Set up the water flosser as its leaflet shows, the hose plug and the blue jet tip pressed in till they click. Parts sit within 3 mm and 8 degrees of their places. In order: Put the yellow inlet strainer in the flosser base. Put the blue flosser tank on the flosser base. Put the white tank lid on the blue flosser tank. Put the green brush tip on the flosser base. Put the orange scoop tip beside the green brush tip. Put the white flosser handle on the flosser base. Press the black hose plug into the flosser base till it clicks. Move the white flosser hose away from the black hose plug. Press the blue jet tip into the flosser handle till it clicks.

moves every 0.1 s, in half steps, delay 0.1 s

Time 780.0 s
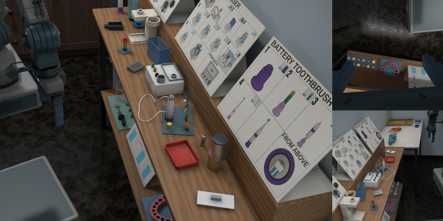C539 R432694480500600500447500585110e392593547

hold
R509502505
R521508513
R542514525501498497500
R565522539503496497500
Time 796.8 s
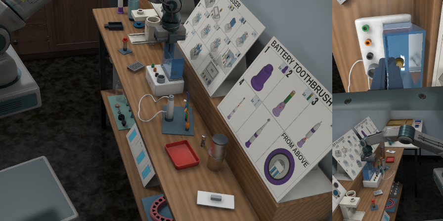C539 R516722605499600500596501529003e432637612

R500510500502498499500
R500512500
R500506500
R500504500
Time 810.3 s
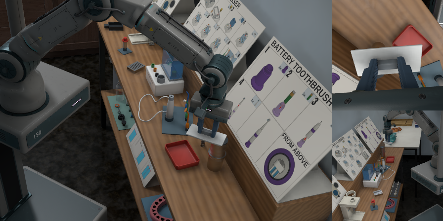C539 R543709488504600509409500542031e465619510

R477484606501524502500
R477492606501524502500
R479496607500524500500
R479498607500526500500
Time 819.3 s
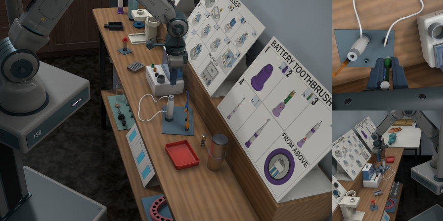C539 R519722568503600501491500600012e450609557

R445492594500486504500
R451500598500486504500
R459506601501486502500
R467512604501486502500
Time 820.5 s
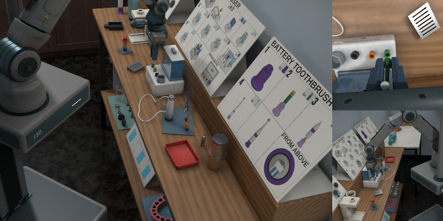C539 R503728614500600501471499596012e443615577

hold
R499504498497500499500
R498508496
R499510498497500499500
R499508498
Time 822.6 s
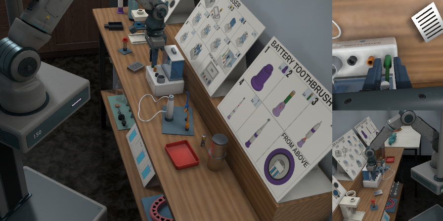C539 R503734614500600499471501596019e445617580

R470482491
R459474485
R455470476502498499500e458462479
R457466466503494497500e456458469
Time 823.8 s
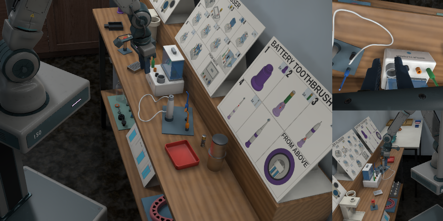C539 R497720577514598512449497586022e431597551

R537510399511474484504
R534514398511474484500e524502430
R534516398511474484500e528508435
R537520401511474484500e534516424
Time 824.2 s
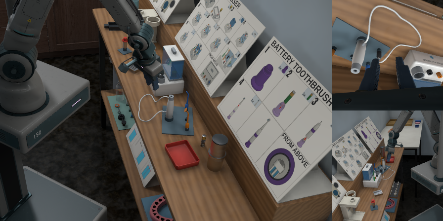C539 R504722555522595523434497575026e436596535

R544524406511476484500e541526410
R554528413511476484500e549536409
R568534431509478485500e558546418
R582540453508480488500
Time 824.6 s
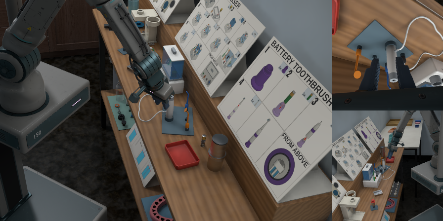C539 R514727535527590535422500562026e444602518

R584544477507484490500
R575546496505488491500
R553540507504492494500
R532528512
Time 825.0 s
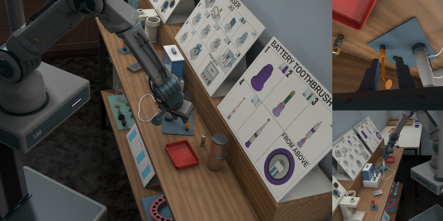C539 R530737531529586542415502553026e458614506

R514516511501498497500
hold
R500502500
hold
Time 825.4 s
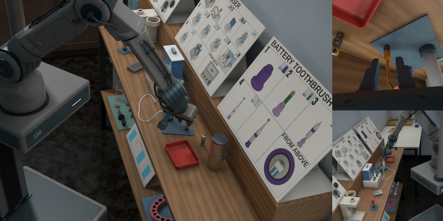C539 R533740533529585543415503552026e462619504

hold
R504508505
R507516510
R510524513
R510526513
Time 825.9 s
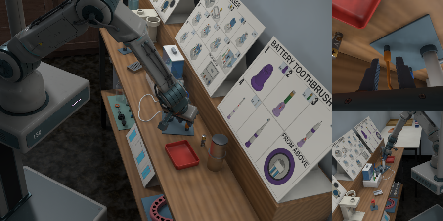C539 R534742534529585543415503552026e464621504

R507524512
R506516508
R504510505
hold
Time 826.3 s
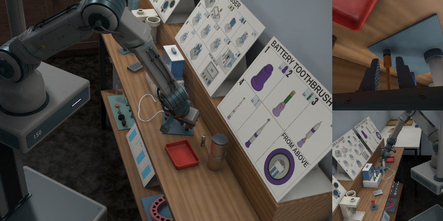C539 R536747536529585543415503552026e467624504

hold
R500500500499500498474
hold
R500500500500500500500
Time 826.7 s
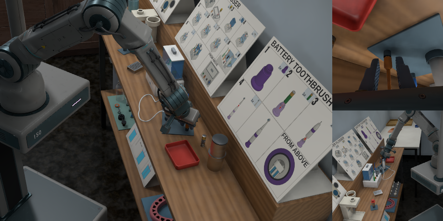C539 R536747537530585543415503552024e467625504

hold
R500498500
R498488501
R498476501
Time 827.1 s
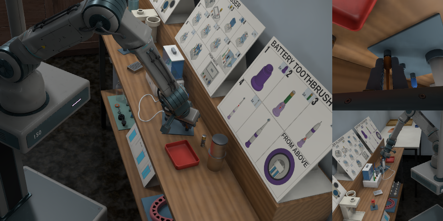C539 R536747537530585543415503552012e467625504

R496464506
R496454515500498500500
R491438534500496500500e473456547
R484428553501492502500e467450558
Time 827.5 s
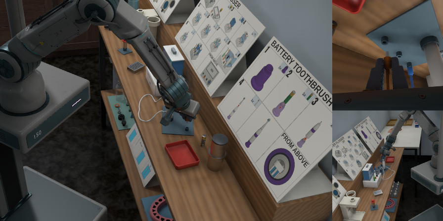C539 R535738539530585543414504552012e464620507

R477424567499490503500e459450557
R470428572499490503500e456454550
R461440576501490502500e456458545
R450454581501488502500
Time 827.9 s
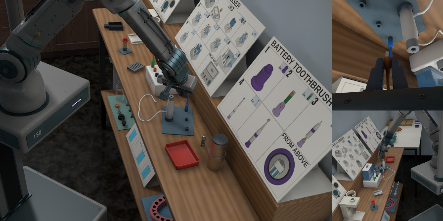C539 R530723553525586545411503546012e456609519

R445468583501486502500
R442478587499486503500
R441488589499486503500
R445496594501486502500
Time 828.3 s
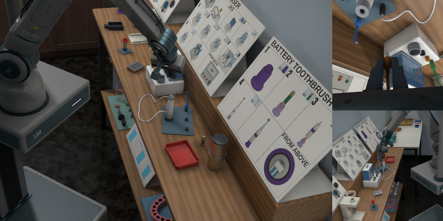C539 R519717571520586547407501537012e448603527

R452504595501488502500
R457510597501488502500
R464518597501488502500
R471526593501490502500
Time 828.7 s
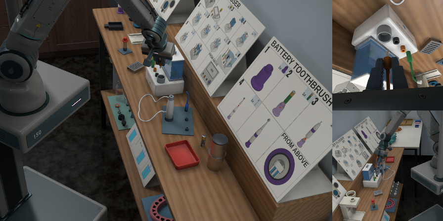C539 R509718592514586548404500528012e447602534

R481536576501492502500
R485542557
R493536529500498500500
R499526512500498500500
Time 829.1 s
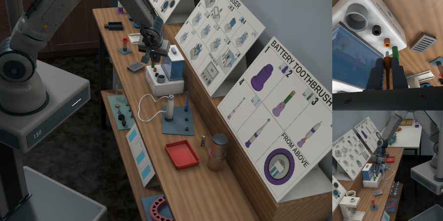C539 R505726607511586549403499523012e453607541

R499514503
hold
hold
hold
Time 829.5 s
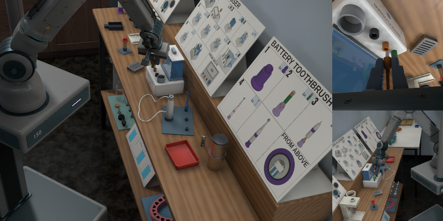C539 R505728608510586549403499523012e456609542

R502502499498500496500
R504506498498500495500
R502506499
R502506499
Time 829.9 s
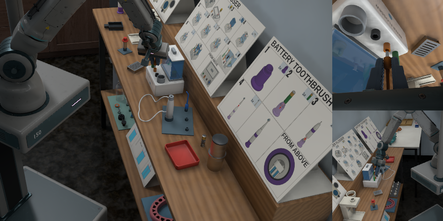C539 R505729607512587548403501523012e456609542

R500506500
R500506500
R500508500
R500510500
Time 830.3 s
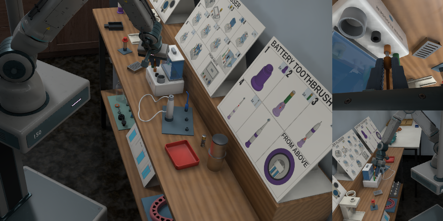C539 R505730608512587548403501523012e457610542

R499512498
R499512498
R499508498
R500506500
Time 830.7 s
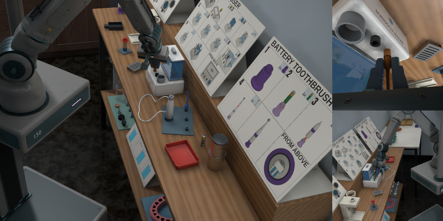C539 R505733608512587548403501523012e459612541

hold
hold
hold
R499500498500500500510
R499500498500500500507
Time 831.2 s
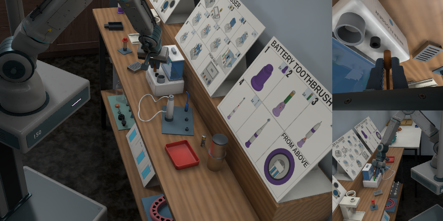C539 R505733608512587548403501523012e459612541

hold
hold
R500496496
R497490484e487488499
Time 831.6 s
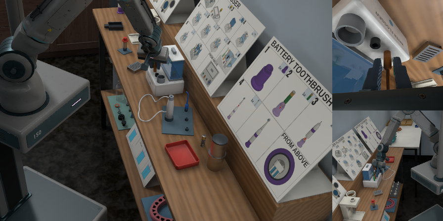C539 R505733607512587548403501523019e459612541

R495480467498504501500e476478491
R494472450498510501500e466470478
R498470431497526503500
R506470419495546509500
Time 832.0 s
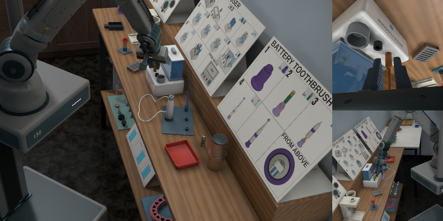C539 R504730601514587547403501526019e455608539

R513472416494560511507
R516478421492566512500
R519484424492566512515
R519486428491566510500
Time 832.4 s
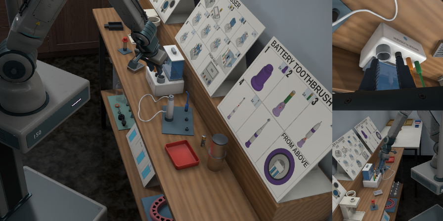C539 R506724584524590536421496562026e443601540

R521490428491566510507
R521492428492566512500
R524494424492564512500e486506558
R525498422491562510500e497514558
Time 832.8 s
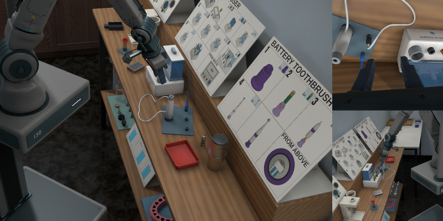C539 R510722568529594518459495591041e437599549

R524504426491554510500
R525512437492542508500
R523524457495526504500
R517538479
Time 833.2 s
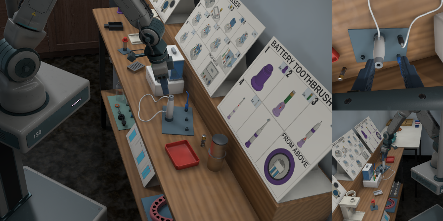C539 R515722553526597502498499600041e438602558

R512540493500502500500
R509532500
R505520502
hold
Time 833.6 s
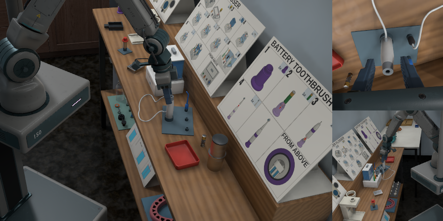C539 R518730550525597500503499600041e445606559

hold
hold
hold
R502510499
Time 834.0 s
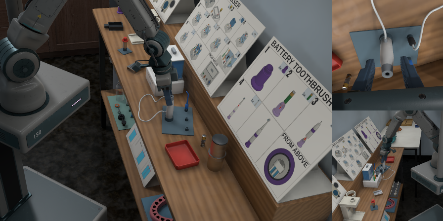C539 R518731550526597500503499600041e446607559

R503522497498500501500
R505530498
R508530499
R506526499
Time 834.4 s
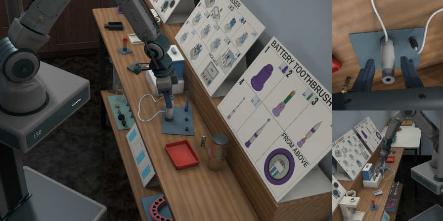C539 R519735550525597499503500600041e449609560

R506520499
R504512500
R502506499500500500460
hold
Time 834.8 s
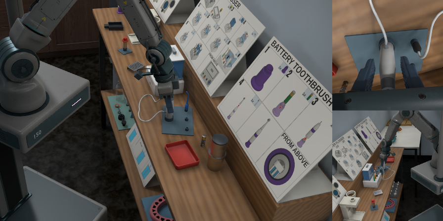C539 R520740550525597499503500600041e453612559

hold
hold
R500498500
R500488500
R500474500
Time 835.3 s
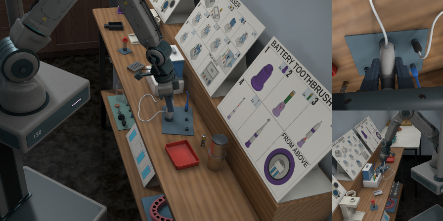C539 R520740550525597499503500600024e453612559

R497460503500498500500
R496448511500492500500
R491440534500476500500
R486436563500460500500
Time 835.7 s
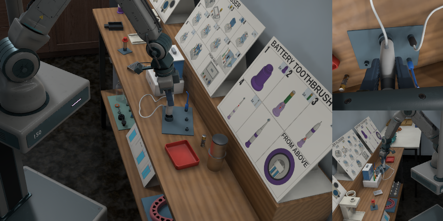C539 R520732551525597500500500600024e447608559

R481442582500448500500e454472498
R478450595500440500500
R476462604500438500500
R476472604500440500500
